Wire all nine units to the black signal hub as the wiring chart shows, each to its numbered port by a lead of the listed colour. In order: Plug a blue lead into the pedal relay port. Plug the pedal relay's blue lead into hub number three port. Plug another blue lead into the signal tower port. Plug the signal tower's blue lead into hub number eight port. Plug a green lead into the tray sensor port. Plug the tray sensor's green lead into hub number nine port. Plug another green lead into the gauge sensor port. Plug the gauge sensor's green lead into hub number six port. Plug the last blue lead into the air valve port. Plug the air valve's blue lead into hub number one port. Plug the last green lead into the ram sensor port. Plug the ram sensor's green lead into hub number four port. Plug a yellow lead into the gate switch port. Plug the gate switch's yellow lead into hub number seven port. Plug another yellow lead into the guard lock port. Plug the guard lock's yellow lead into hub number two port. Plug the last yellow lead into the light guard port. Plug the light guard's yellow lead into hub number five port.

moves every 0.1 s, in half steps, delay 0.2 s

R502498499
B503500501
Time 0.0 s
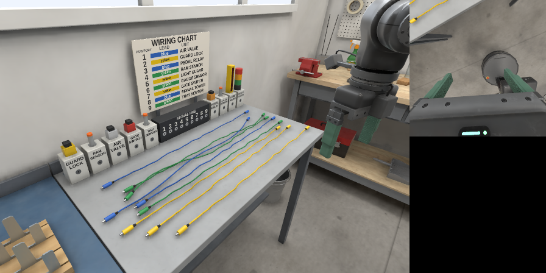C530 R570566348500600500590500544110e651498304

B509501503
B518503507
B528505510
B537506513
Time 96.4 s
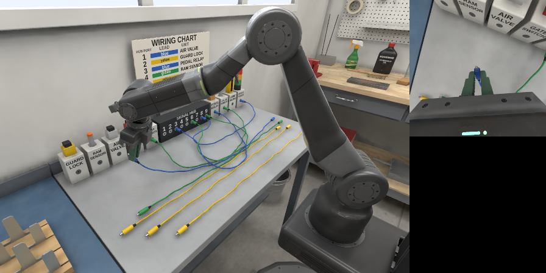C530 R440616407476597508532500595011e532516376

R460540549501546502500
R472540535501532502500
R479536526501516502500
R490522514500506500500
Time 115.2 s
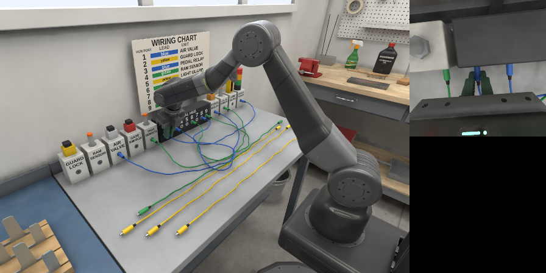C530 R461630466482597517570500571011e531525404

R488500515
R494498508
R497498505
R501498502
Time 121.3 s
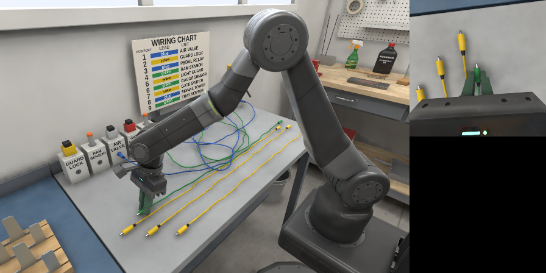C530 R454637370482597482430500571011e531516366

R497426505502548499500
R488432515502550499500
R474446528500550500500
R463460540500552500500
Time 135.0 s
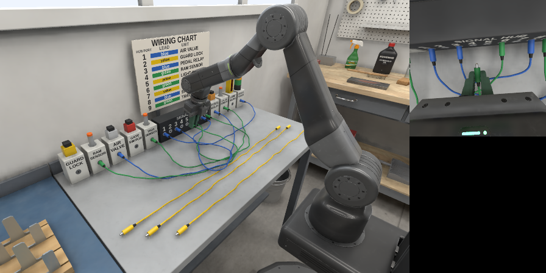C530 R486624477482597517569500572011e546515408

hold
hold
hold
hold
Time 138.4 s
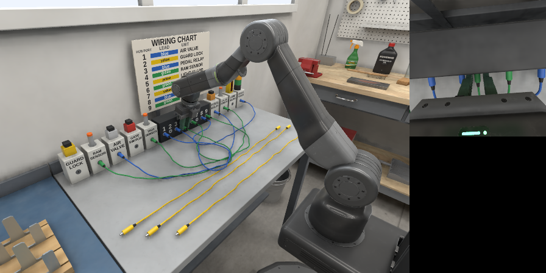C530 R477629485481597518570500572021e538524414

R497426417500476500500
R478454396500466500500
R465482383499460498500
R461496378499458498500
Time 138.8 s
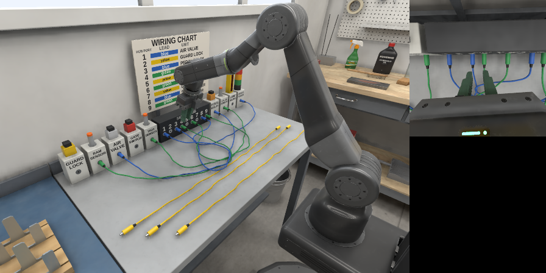C530 R479614474479596517563500578021e546514404

R464504375498456501500
R466508374498456501500
R469508375498458501500
R471510375499458498500
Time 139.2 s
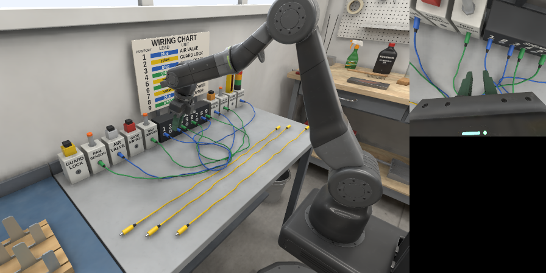C530 R471612451477597511540499592021e548509392

R471510375499458498500
R471510375499458498500
R471510377497458499500
R471510377498458501500
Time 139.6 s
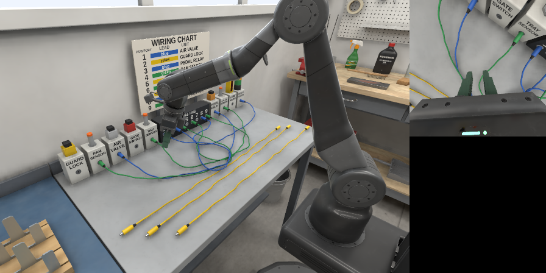C530 R464615422475597502506499600021e547507383

R469510377498458501500
R471510375498458501500
R471516377499458503500
R472524379499458503500
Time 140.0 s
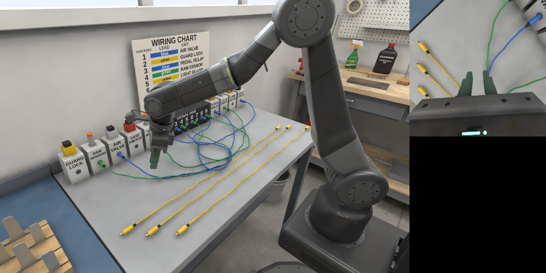C530 R457617395476597494475500597021e544508374

R474536384499458503500
R476548392498460501500
R480548410498464501500
R487542435498468501500
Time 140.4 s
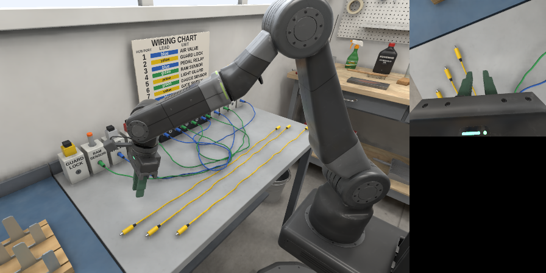C530 R450623369479597487446499584021e538512364

R493526460498478501500
R499512484
hold
hold
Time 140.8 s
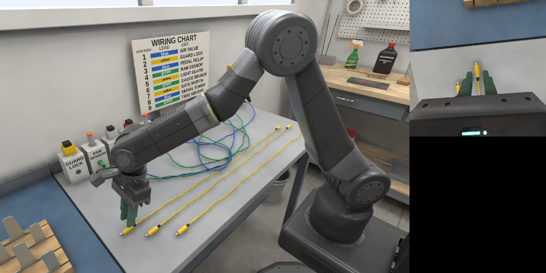C530 R447632354482597482428500570021e530517359

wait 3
R504496501
hold
R503498501
hold
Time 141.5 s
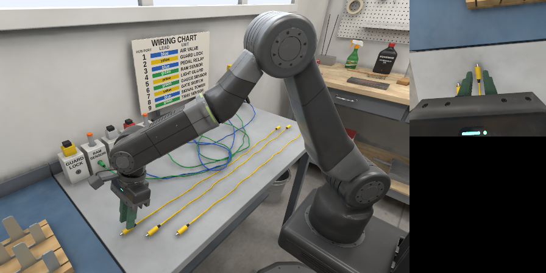C530 R447632354482597481428500569021e530517358

hold
R503512501
R503524503
R503530503
R503524501
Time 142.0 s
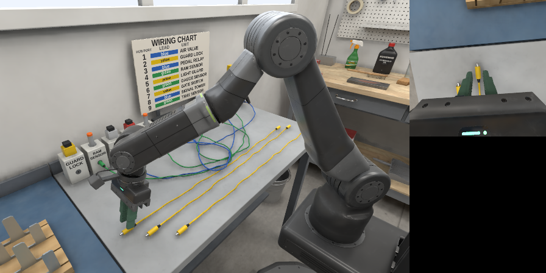C530 R447632354482597481428500569021e530518358

R502516499
R502508499
hold
hold
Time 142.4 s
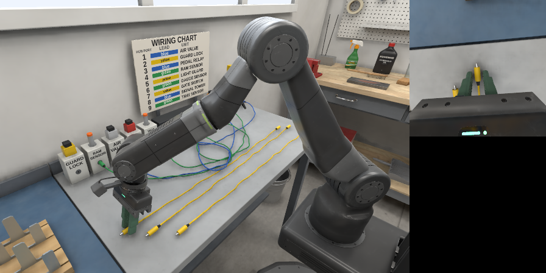C530 R447638354482597481428500570021e527520358

R503500501500500500479
hold
hold
hold
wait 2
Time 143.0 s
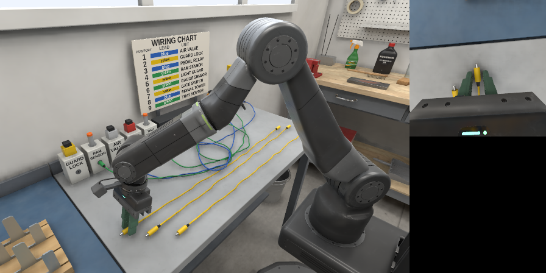C530 R447639354482597481428500569018e527520358

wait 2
R504474499500506500500
R504448499500516500500
R504430501501530502500
R510430505500540500500
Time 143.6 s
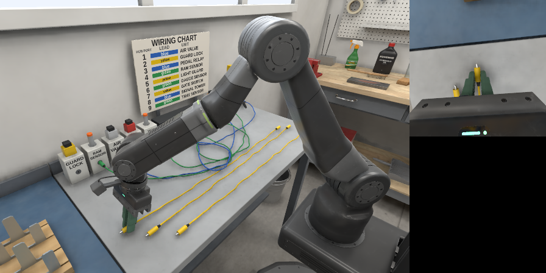C530 R447637354482597482429500571011e528519358

R522430516500546500500
R534434531500548500500
R542444556501550497500
R544456580501550497500
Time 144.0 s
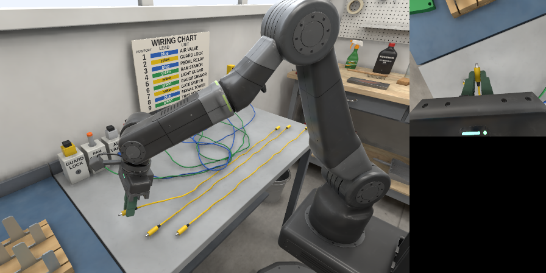C530 R450621356477597488455500589011e538512358

R535472598501548496500
R524484608501548496500
R510498611501550497500
R500506612502550499500
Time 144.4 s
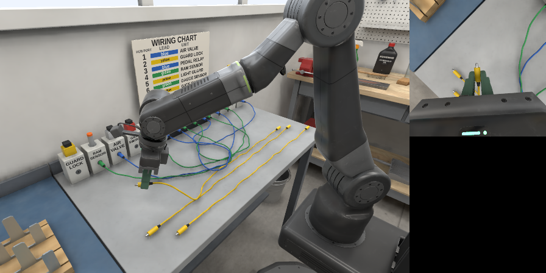C530 R457613371476597496485500599011e548506363

R491512611503548501500
R485518611501548504500
R476522609501550504500
R471526607503550503500
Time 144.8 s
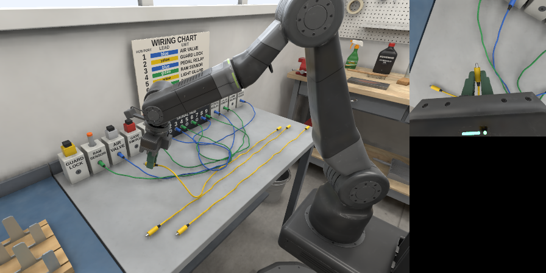C530 R457614395478597505521500598011e545507371

R464530605503548503500
R458532601503546503500
R455534593501536502500
R454536583501522502500
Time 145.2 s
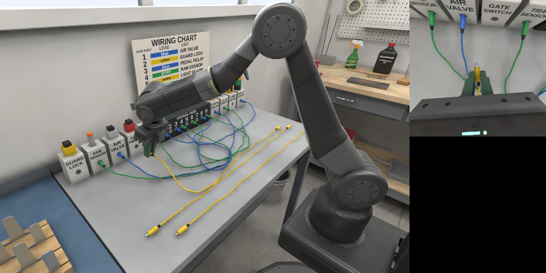C530 R449621420479597515558500581011e535514379

R463534565501510502500
R472528543
R486514520
R496504506
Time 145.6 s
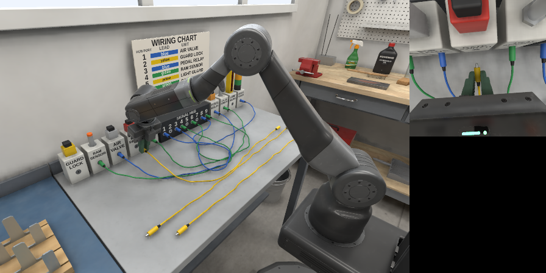C530 R440629437481597518570500571011e524526388

hold
hold
R497498505
R491498511
R488498515
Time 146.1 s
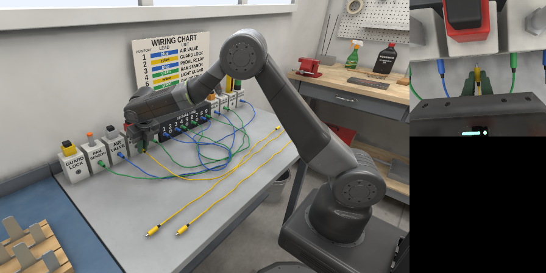C530 R439630438481597518570500572011e521528390

R490498514
R489496512
R490496514
R488496515
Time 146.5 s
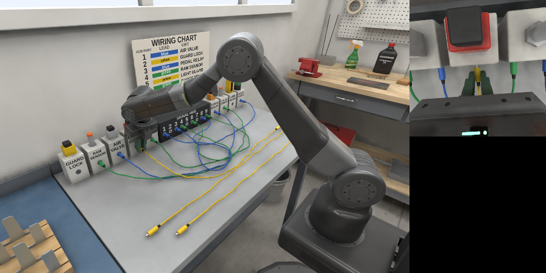C530 R436630441481597518570500572011e520531391

R487496517
hold
R494496508
R497496505
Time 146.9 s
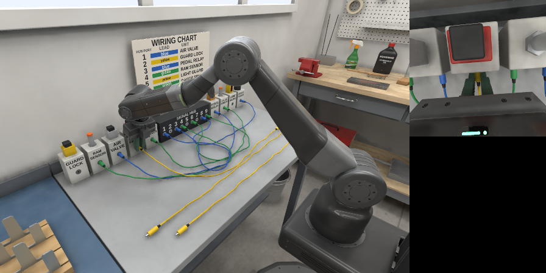C530 R435630442482597517570500572011e518533392

R501496502
R503496501
hold
hold
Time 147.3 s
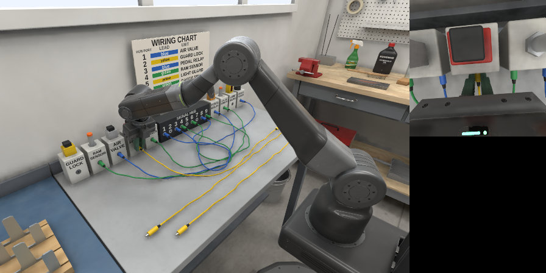C530 R435630442482597517570500572011e518533392

R504498501500500500500
hold
hold
hold
R502498499
hold
hold
hold
R504498501500500500510
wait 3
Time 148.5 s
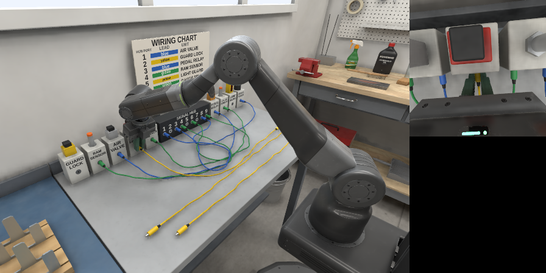C530 R435630442481597517569500572011e519532392

hold
hold
R503490497
R512464492503502501500
R527436487
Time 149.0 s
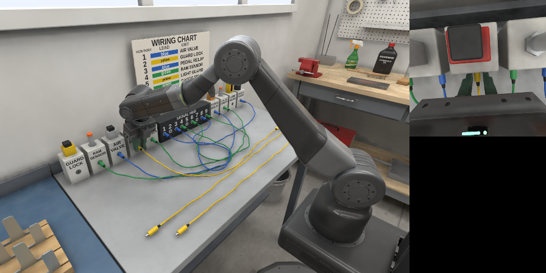C530 R435630442482597517569500572021e519532392

R554416490500508500500
R579418503500518500500
R603444524500526500500
R618472543499532498500
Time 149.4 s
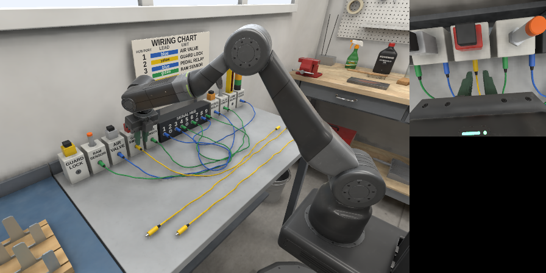C530 R439621440481596519570500571021e526524389

R623490553499534498500
R623496553500534500500
R625500553500534500500
R625500553500534500500
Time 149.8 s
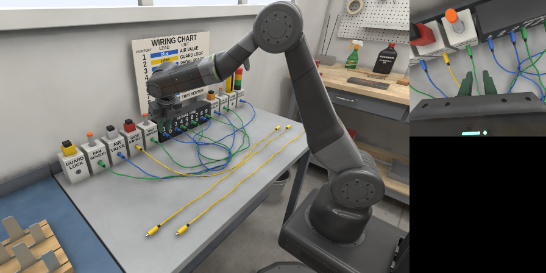C530 R464611448486597522585500553021e541512390

R625500551499534498500
R625500551499536498500
R625500551499536498500
R625500551499534498500
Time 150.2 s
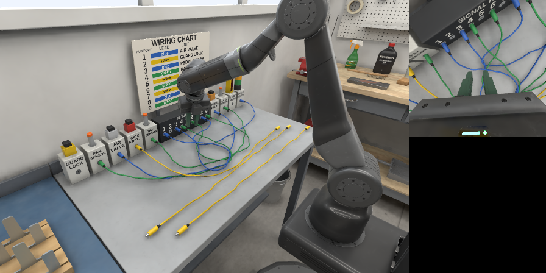C530 R490611459492597524595501530021e553506393

R625502551497534499500
R623502552497534499500
R623500552497534499500
R623500552500534500500
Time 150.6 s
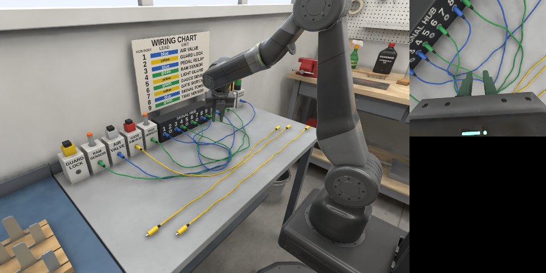C530 R516612470498597524600500505021e564503396

R623500552500534500500
R622500550499534498500
R623502552499534498500
R623506552502534499500
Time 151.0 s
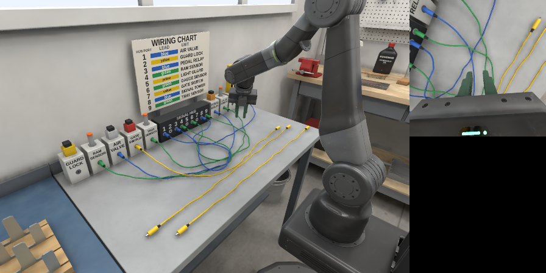C530 R542612481504597523598501480021e572502400

R620520550504534499500
R615536546505534496500
R603558541503534497500
R588572536503532497500
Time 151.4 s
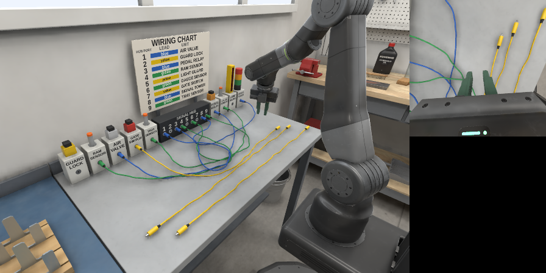C530 R565613491509597521591501459021e579503407

R568568528501528497500
R548554518501522497500
R526528508502512499500
hold
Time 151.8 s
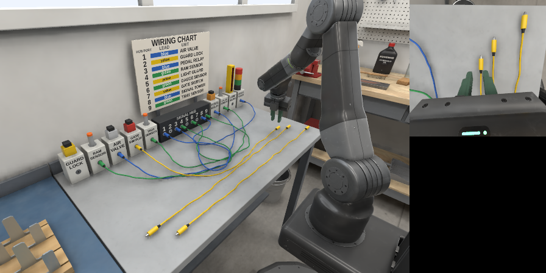C530 R587628500516597519577500437021e582509420

R501498497
hold
hold
hold
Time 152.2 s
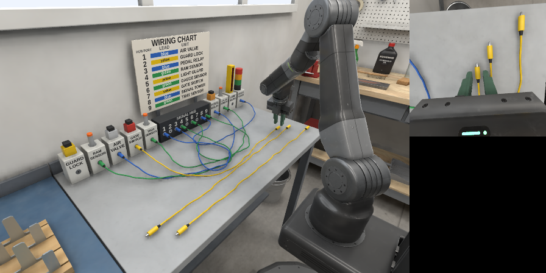C530 R590632501517597519574500433021e582511424

R497498497
R496498495
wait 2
R499500498
R499512498500502500500
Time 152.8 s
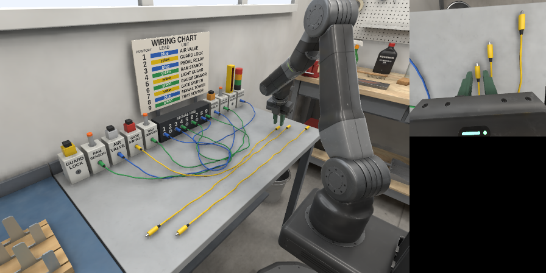C530 R590632501517597519574500433021e582511424

R501524496
R501528496500502500500
R501526497
R499516498
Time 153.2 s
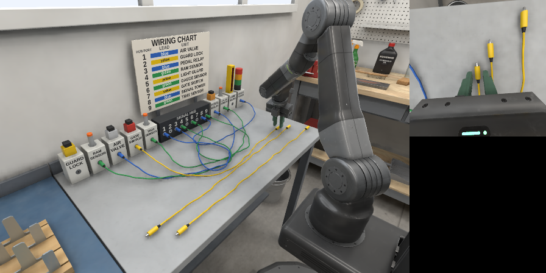C530 R590635501517597519573500432021e582512425

R499508498
hold
hold
R501498497500500500479
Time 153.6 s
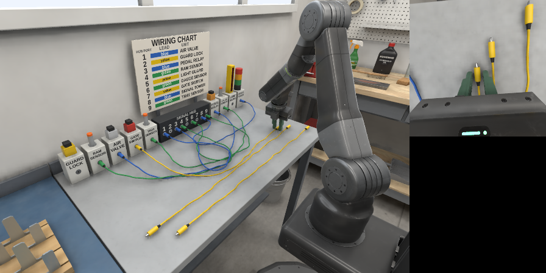C530 R590639501517597519573500432021e581514428

hold
hold
hold
hold
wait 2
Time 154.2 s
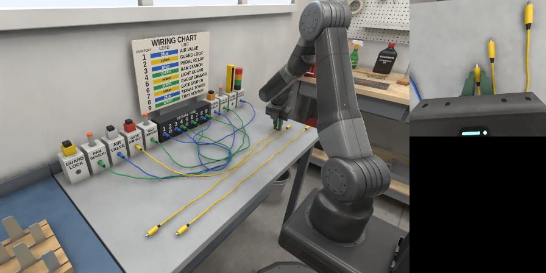C530 R590639501517597519573500432011e581514428

hold
R499474496500494500500
R499446496500484500500
R497428492500468500500
R493428485498456501500
R478430472496450501500
R457434455496448501500
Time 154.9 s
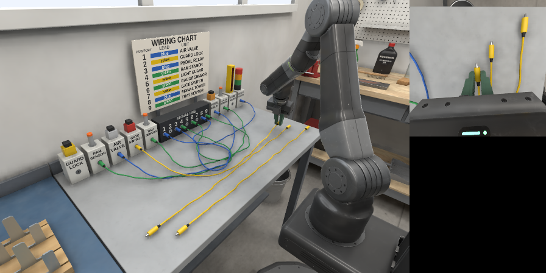C530 R590632500516597520578500438011e583509421

R431444445494448502500
R407458443492448503500
R391474452492448503500
R382488464494448502500
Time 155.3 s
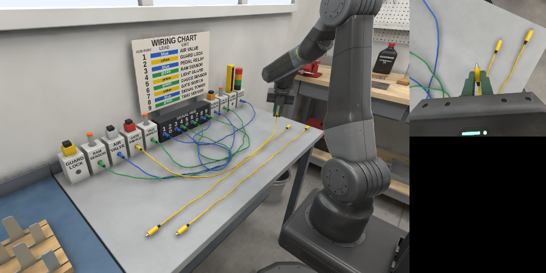C530 R581616492506597522597500475011e585502407

R379496478498448501500
R375498487503448501500
R377500497505448503500
R377500505508448504500
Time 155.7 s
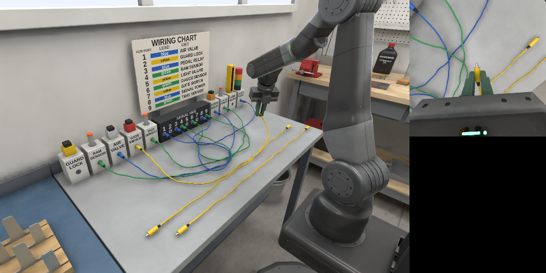C530 R560613485499598519600500509011e579501401

R379500516508448504500
R379504522506448504500
R382520531503454503500
R388540538501462504500
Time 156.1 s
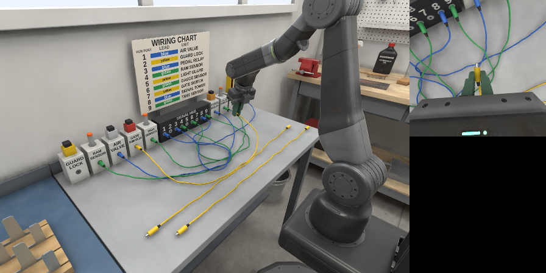C530 R531612485489597521587499550011e570503403

R401560540501478502500
R418568538501492502500
R437560534
R456546527
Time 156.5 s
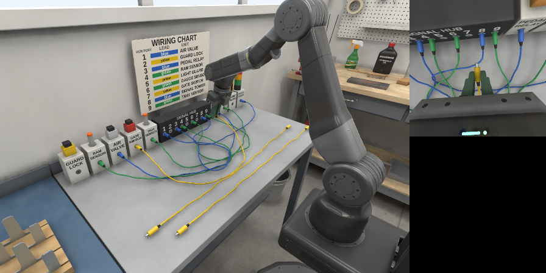C530 R508620493482597518570500571011e557513414

R478526516
hold
R500498500
hold
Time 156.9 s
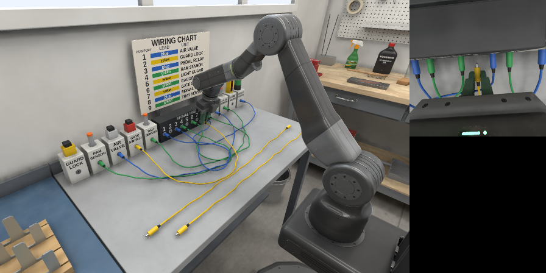C530 R498630498482597518570500572011e548522421

R500500500
R496500506
R491500510
R489500512
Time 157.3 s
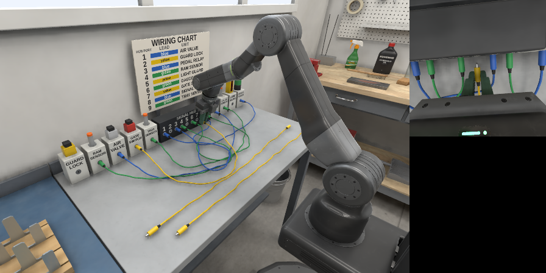C530 R498630498481597518570500572011e548522421

R489498512
R489498512
R489498510
R485498513
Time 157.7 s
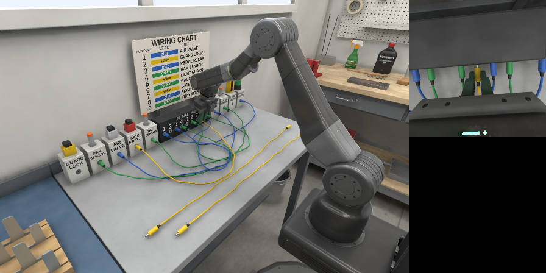C530 R496630501481597518570500572011e546524423

R484498516
hold
R494498506
R497498503
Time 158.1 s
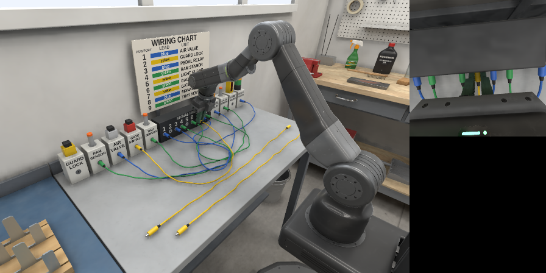C530 R494630503482597517570500572011e545526424

R500498500
hold
hold
R501498497500500500500
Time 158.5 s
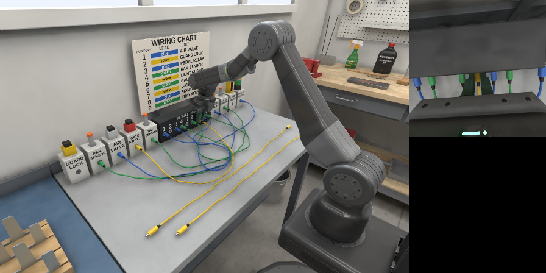C530 R494630503482597517570500572011e545526424

hold
hold
hold
R502498499500500500510
hold
